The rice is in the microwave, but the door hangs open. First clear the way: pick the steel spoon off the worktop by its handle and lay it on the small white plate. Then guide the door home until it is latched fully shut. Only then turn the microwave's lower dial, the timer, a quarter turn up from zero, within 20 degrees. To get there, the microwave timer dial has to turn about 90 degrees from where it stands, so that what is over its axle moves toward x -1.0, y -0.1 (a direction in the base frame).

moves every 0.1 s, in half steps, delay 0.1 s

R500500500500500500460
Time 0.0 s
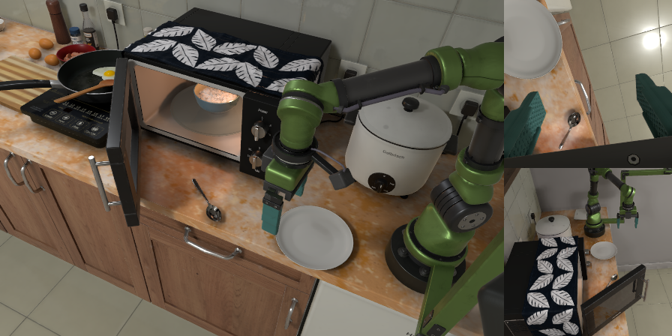C544 R522630362500600500451500413094e598561373

R497502503500502500460
R494506510500502500460
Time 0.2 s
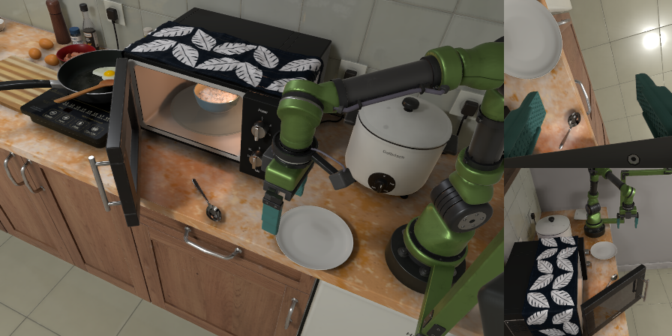C544 R522630362500600500451500413094e598561373

R486514521500506500460
R477522534500510500460
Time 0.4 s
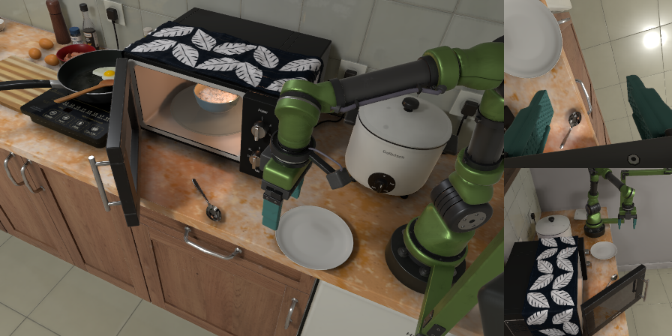C544 R521631363500600500449500414070e597561373

R465530546500512500473
R457538558500516500500
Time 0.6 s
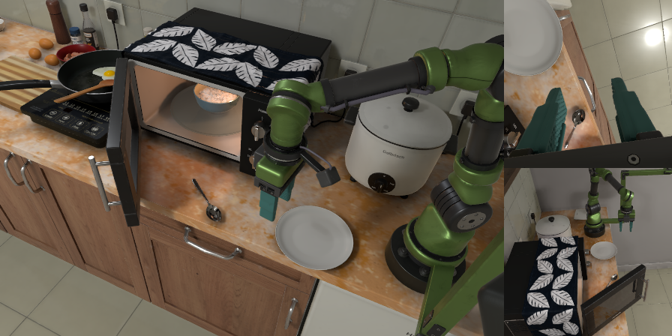C544 R517634368500600500446500416041e595561374

R451544568500520500500
R445548575500522500500
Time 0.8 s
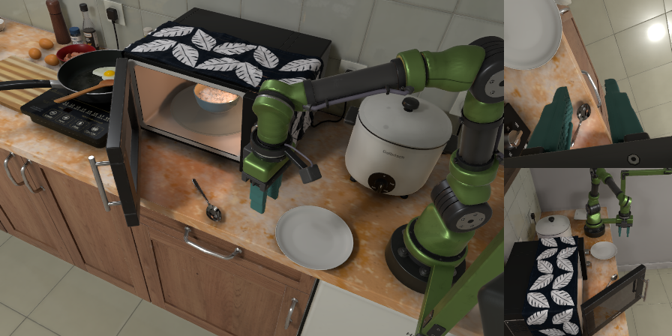C544 R513638374500600500440500420035e590563374

R443550578500522502500
R444550580500522502500
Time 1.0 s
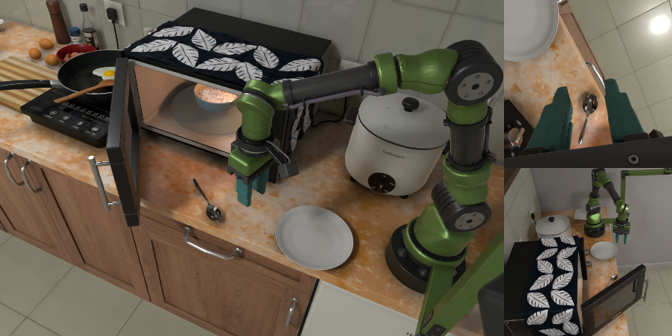C544 R506644383501600500434500425035e583565376

R443550578500522500500
R443550578500522500500
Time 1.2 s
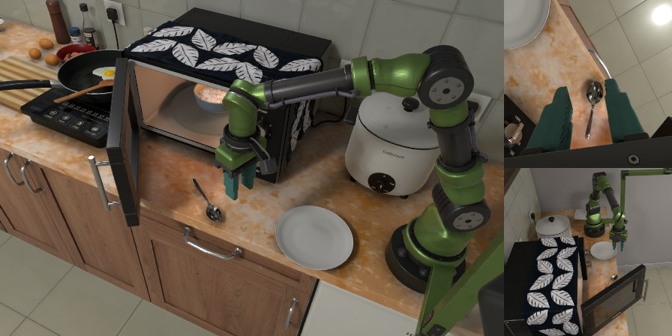C544 R500649391500600500428500431035e575569378

R443550578500522502500
R443550578500522502500
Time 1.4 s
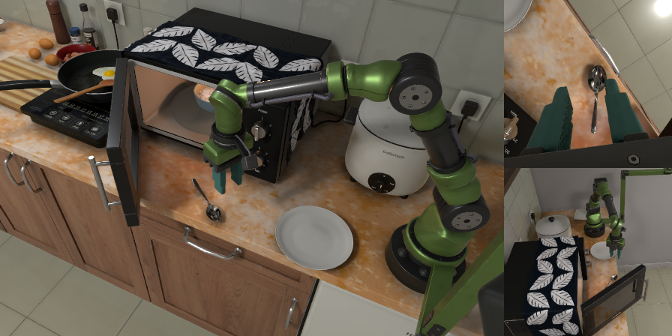C544 R494655400501600499422500437035e567574381

R444552573500520502500
R448554571500518502500
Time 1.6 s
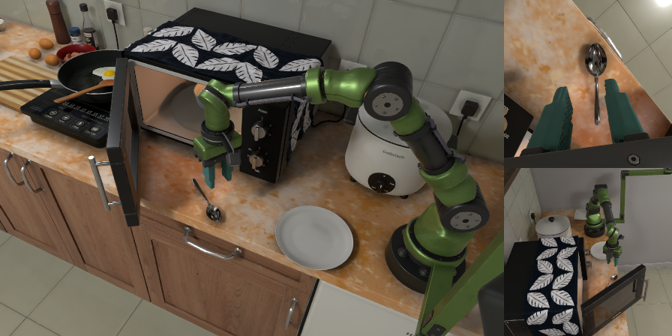C544 R489659406501600500418500442035e560580385

R456556561500516502500
R465556546500514502500
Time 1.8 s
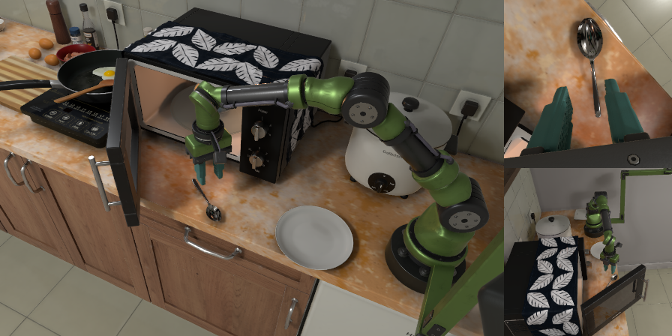C544 R483667416500600500414500450035e554587389

R474550532500510500500
R482544522502506500500
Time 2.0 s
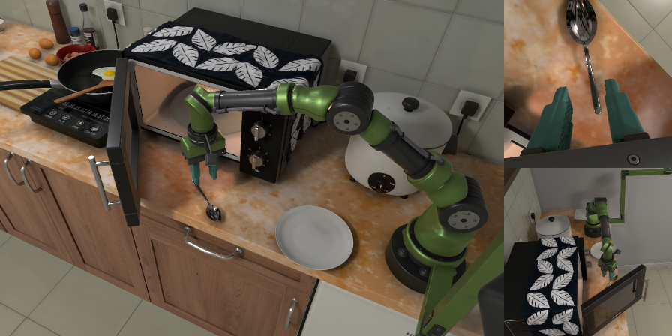C544 R479673421500600499411500454035e550594392

R490534510
R497522503500502502500
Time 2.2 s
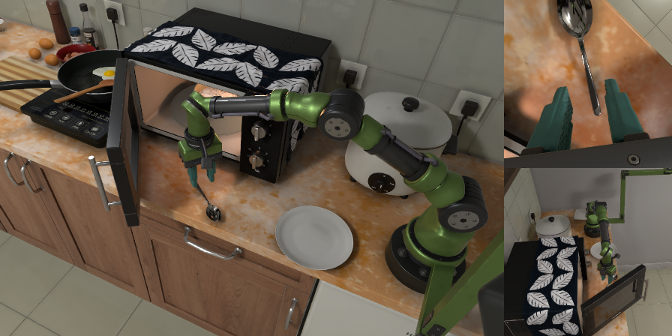C544 R478677423501600500411501455035e547599394

R500512500
hold
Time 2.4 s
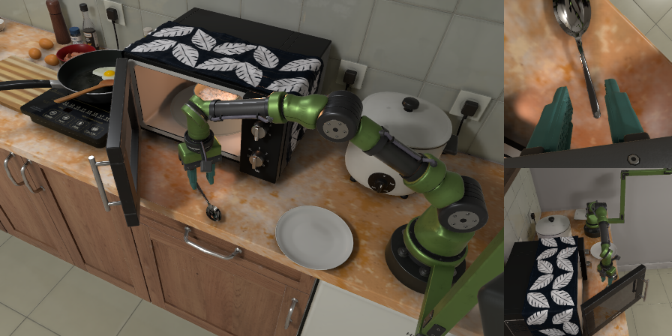C544 R477679423500600500410500456035e546600394

hold
hold
R500504500
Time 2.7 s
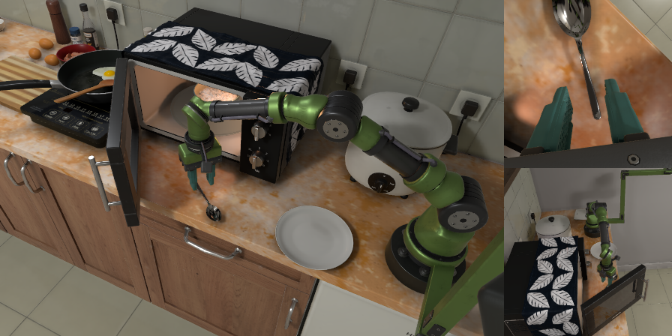C544 R477680423500600500410500456035e546600394

R500512500
R500524500
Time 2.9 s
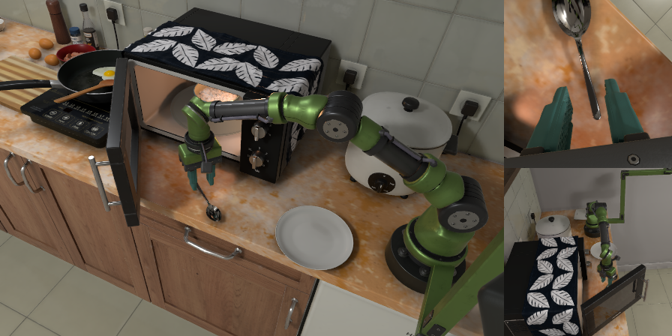C544 R477680423500600500410500456035e546600394

R500532500
R500536500
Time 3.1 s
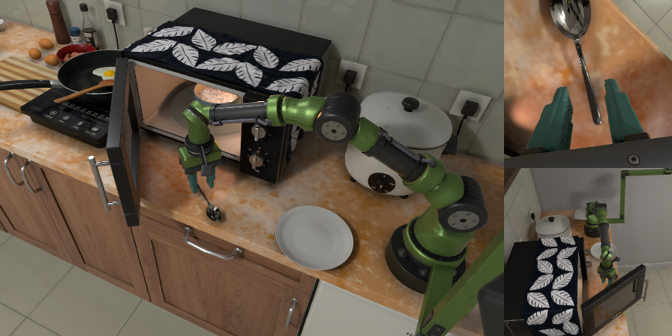C544 R477683423500600500410500456035e546601394

R500534500
R500526500
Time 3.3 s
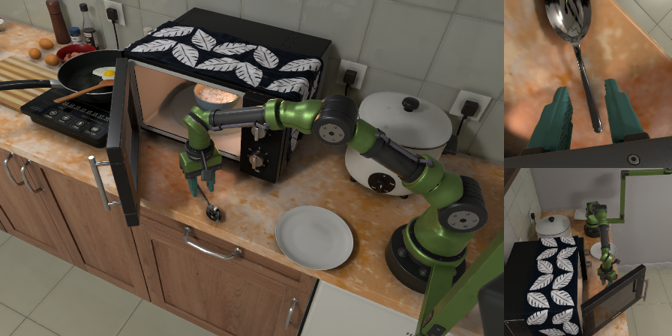C544 R477687423500600500410500456035e545603395

R500516500
R500508500
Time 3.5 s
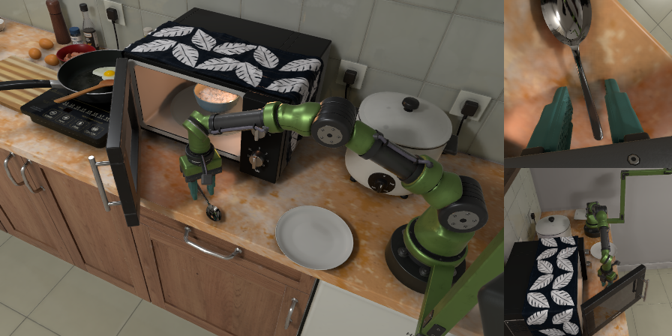C544 R477690423500600500410500456035e545604395

hold
hold
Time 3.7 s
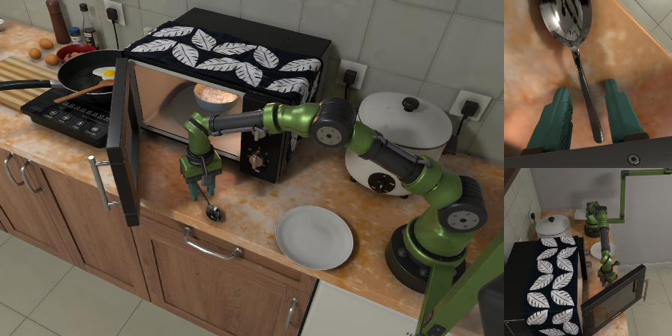C544 R477690423500600500410500456035e544605395

R500500500500500500464
hold
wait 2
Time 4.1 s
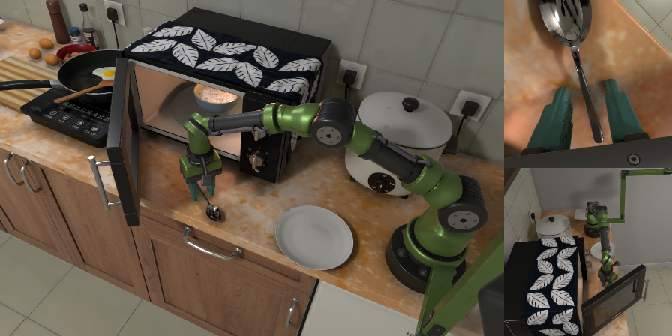C544 R477690423500600500410500456031e544605395

hold
hold
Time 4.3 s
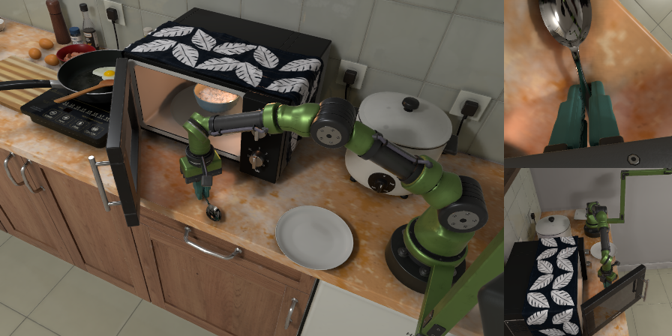C544 R477690423500600500410500456008e544605395

R500498500
R500490500
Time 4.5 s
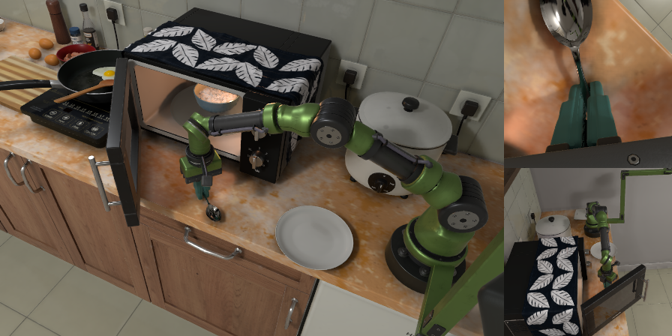C544 R477690423500600500410500456007e544605395

R504480499
R509468496500498500500
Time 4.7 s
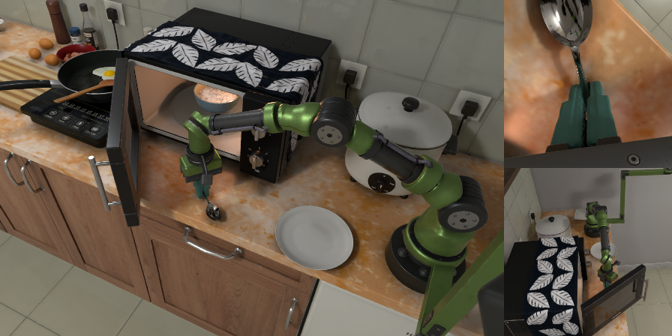C544 R478689423500600500410500456007e545604395

R514458491500494500500
R529454483500486500500
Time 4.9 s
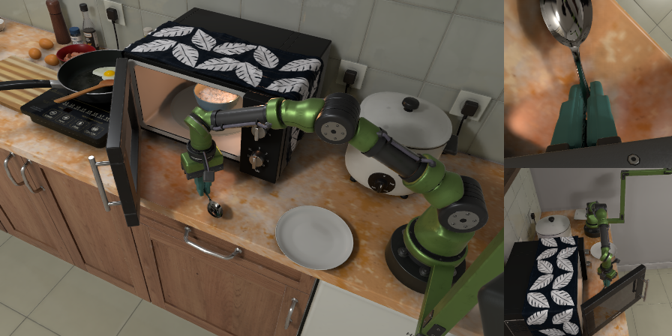C544 R479685422500600500411500455007e546601394

R546456476500478502500
R564468466502468502500
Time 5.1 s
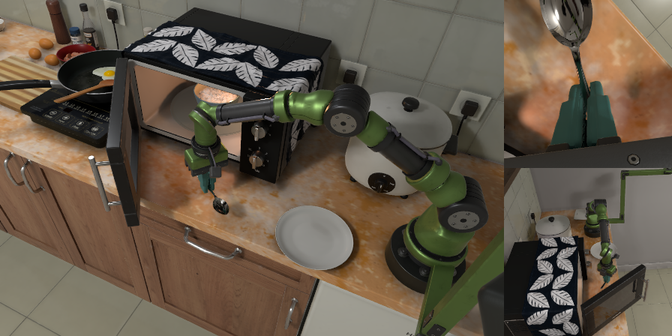C544 R483680420499600500414499449007e549596393

R577480459502458502500
R586488455503452503500
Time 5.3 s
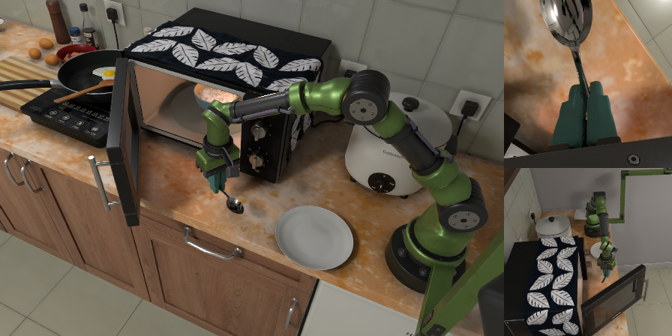C544 R490677416498600501421499438007e555587391

R592494451503450503500
R594496451502450502500
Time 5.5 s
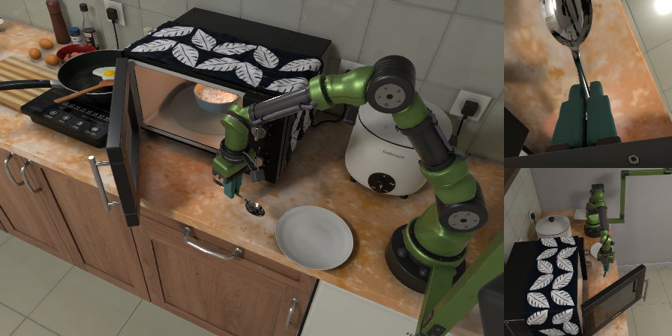C544 R500676411495600502434499425007e562579389

R592496451502450502500
R592496451500450502500
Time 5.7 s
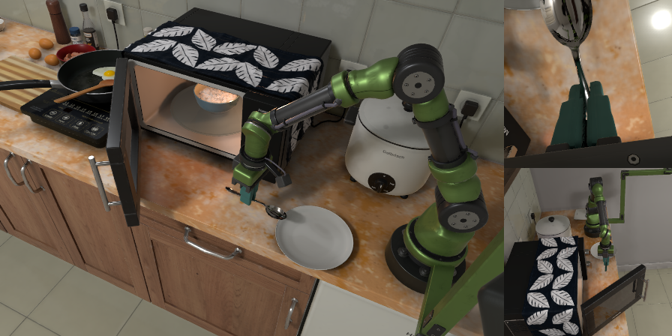C544 R510675406494600502450499413007e570572387

R592496451500452502500
R588502454502456502500
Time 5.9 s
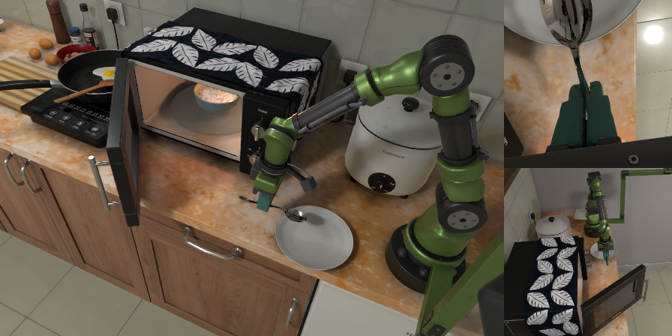C544 R520675400492600501467499406007e579567385

R581510458502464502500
R566516465500474502500
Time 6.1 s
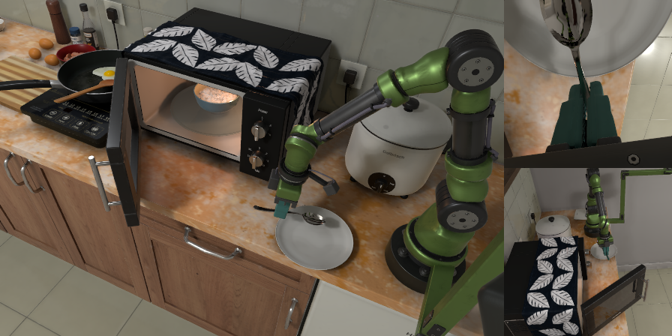C544 R529675395491600501483500402007e587564383

R551518473500482500500
R533516483
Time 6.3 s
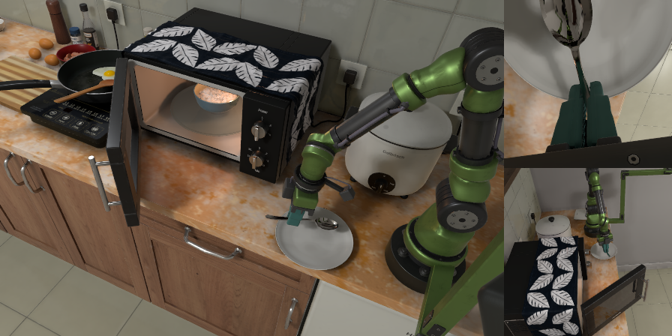C544 R536677392490599501491500400007e592562381

R518514490
hold
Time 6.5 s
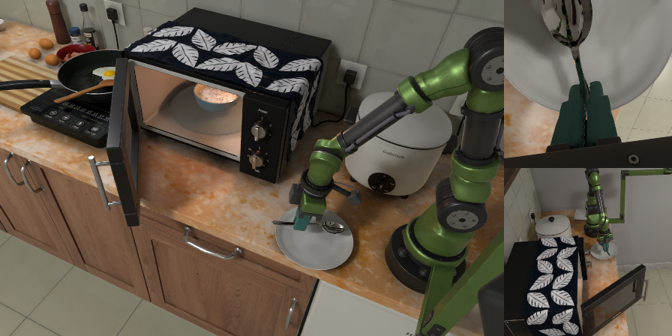C544 R539679391490599501494500400007e593562381

R502502500
hold
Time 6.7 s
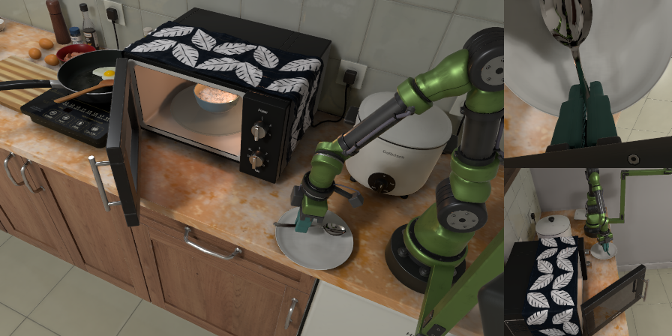C544 R540680390490600500493500400007e593562381

hold
R500504500
R500508500
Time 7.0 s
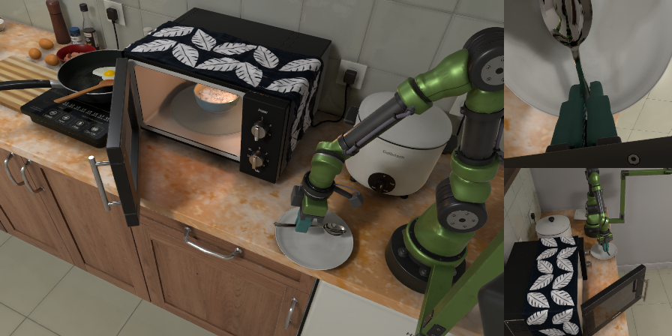C544 R540680390490600500493500400007e593562381

R500514500
R500520500
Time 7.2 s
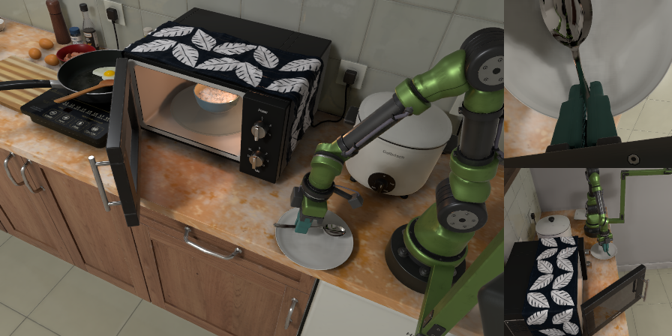C544 R540681390490600500493500400007e592562381

R500524500
R500522500
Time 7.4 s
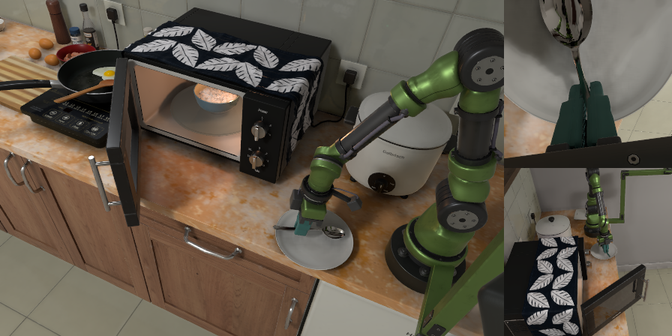C544 R540683390490600500493500400007e590563382

R500516500
R500510500
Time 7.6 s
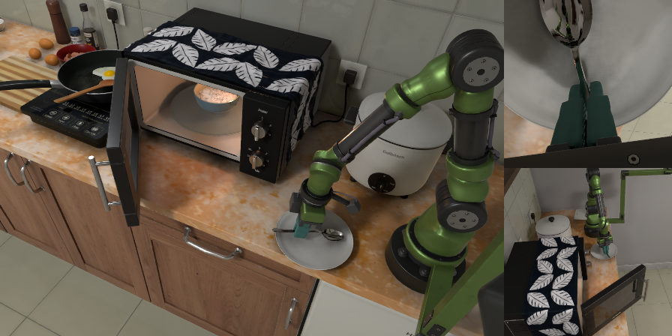C544 R540686390490600500493500400007e588563382

R500504500
hold
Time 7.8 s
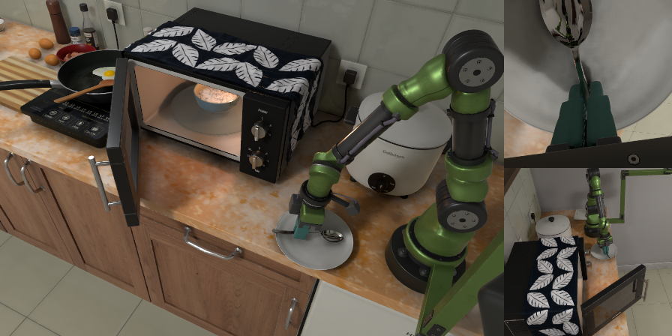C544 R540687390490600500493500400007e587564383

hold
R500500500500500500521
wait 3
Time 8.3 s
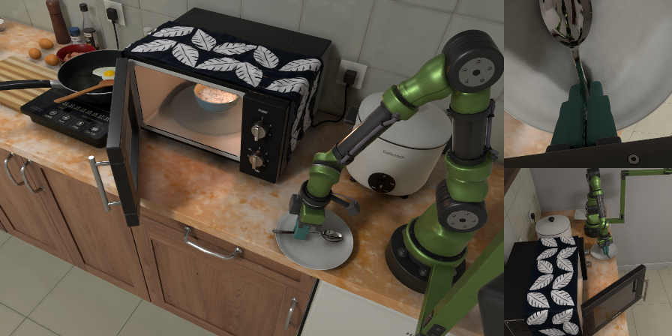C544 R540687390490599501493500400007e587564383

hold
hold
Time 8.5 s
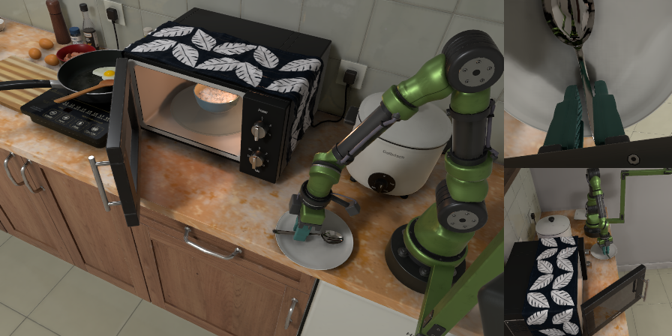C544 R540687390490600500493500400023e587564383

R500496500
R500486500
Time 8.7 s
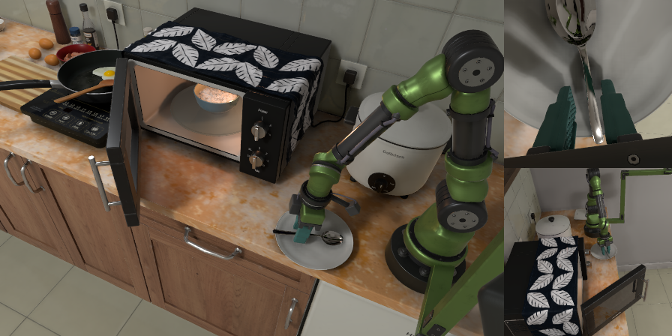C544 R540687390490600500493500400028e587564383

R498474500502498500500
R492458500504494501500
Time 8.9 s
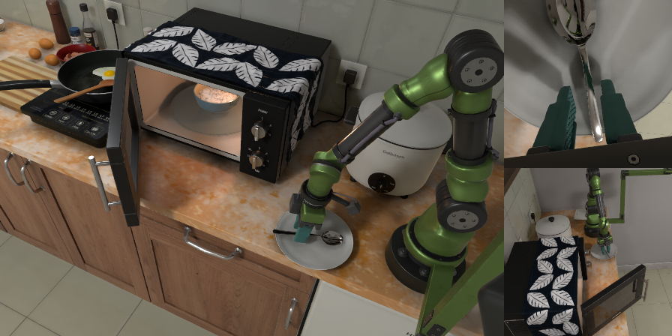C544 R540685390490600500493500400028e588563382

R481448498508488500500
R465442497515478501500
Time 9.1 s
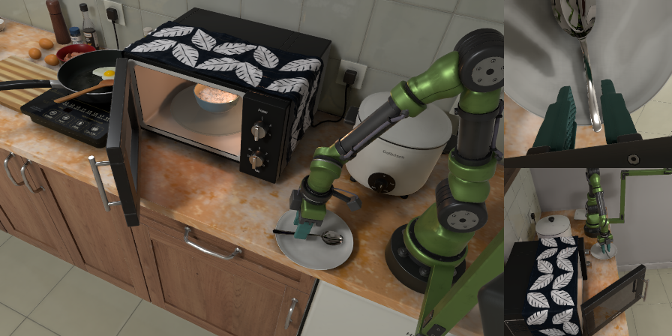C544 R539681390490599502495501400028e592562381

R446444497523468501500
R429450495529456502500
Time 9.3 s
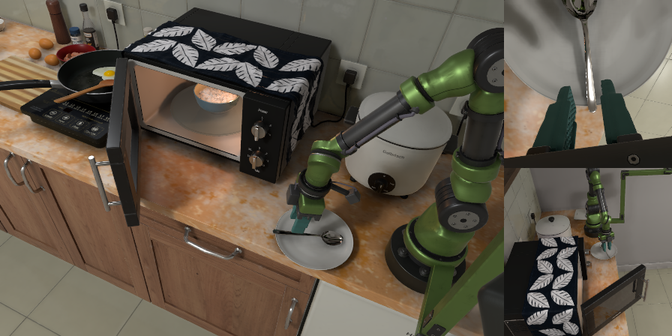C544 R535675390489599506503506400028e595561379

R416456492535450503500
R408458491537446502500
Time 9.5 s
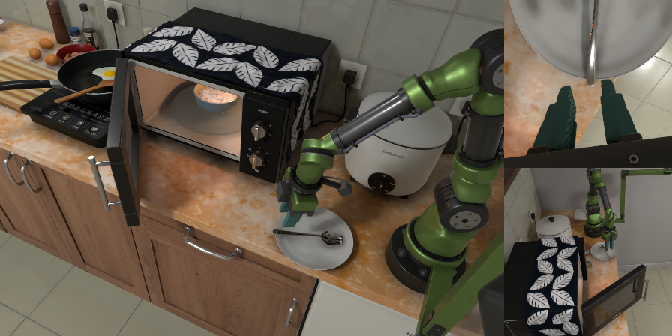C544 R528669389487598515519517403028e594561378

R406460492537444502500
R406458492540444504500
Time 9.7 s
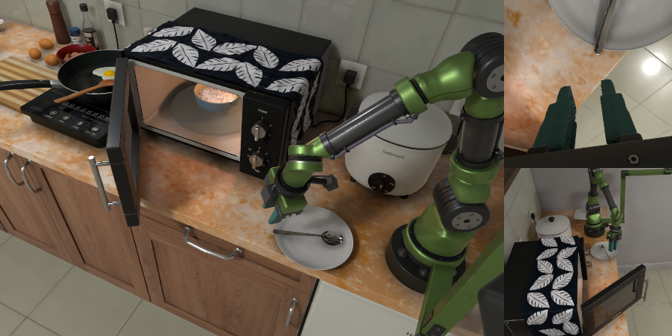C544 R518664388482595525537531412028e590562377

R406458492540446504500
R406458490538446504500
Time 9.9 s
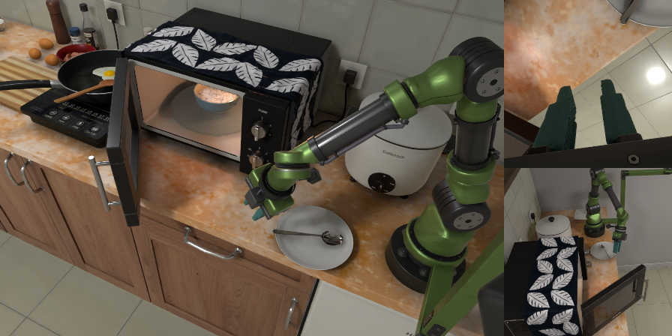C544 R508660387475590535554543428028e586564375

R406458490539446500500
R406458490542450497500
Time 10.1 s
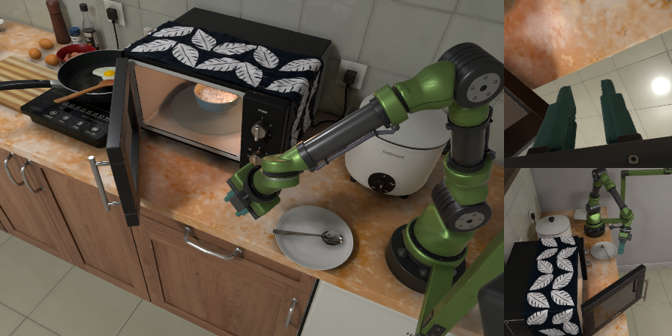C544 R497655386466585541567552447028e582565374

R408462489546454494500
R408464489551458489500
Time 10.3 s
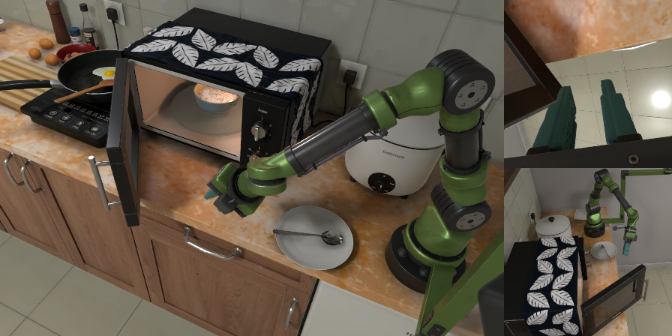C544 R487651385459578547576558470028e577568372

R408466491552462487500
R408466491554466484500
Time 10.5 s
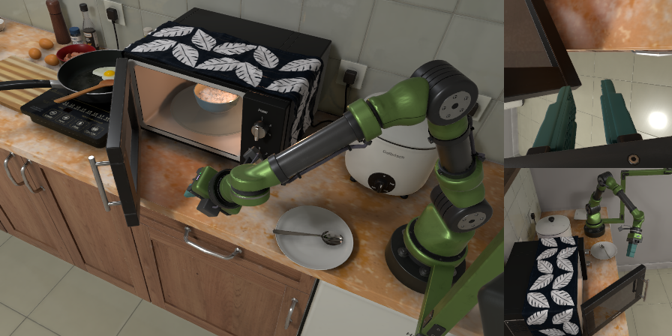C544 R477647384454570554581558494028e571571369

R408466489556466484500
R408466489556466484500
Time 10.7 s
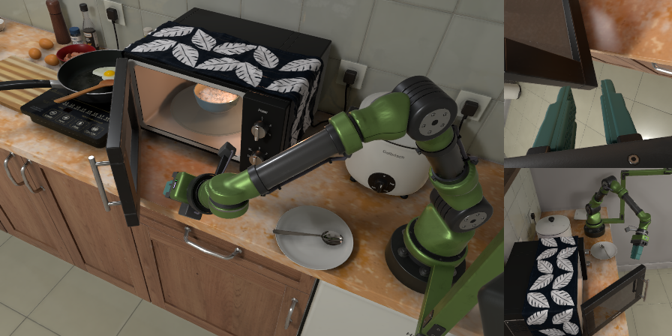C544 R467643383450562561584552516028e564577365

R407466487556466484500
R407466487556466484500
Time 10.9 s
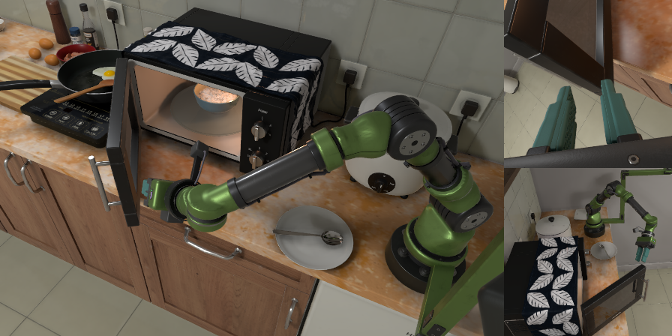C544 R459640382447554565584544532028e558583362

R410468491552468485500
R418472499546472486500
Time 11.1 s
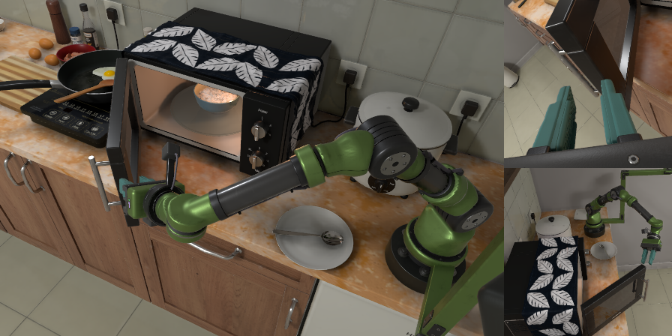C544 R446635380440541569580526554028e553590358

R430480509537478490500
R444486524525486494500
